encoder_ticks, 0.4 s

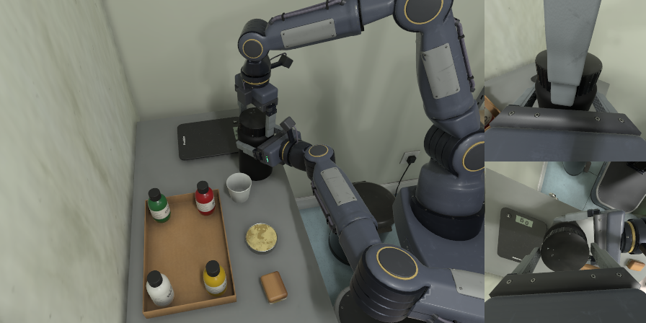R joints 2 25 -24 78 -9 72 132, 479 -419 190, 0 0 -100, -46 89 0, 100. L joints -23 94 58 69 20 -33 86, 481 -422 133, 52 -82 -26, -84 -53 0, 95. Torso joints 494. Camera 616 251 771, -10 -67 -73, -98 17 -3
2069,2327,1773,2932,1948,2863,3546,100,1782,3114,2713,2834,2276,1674,3031,95,494

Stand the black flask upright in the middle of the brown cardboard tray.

2057,2306,1771,2887,1943,2931,3541,100,1782,3113,2712,2834,2278,1675,3031,85,494
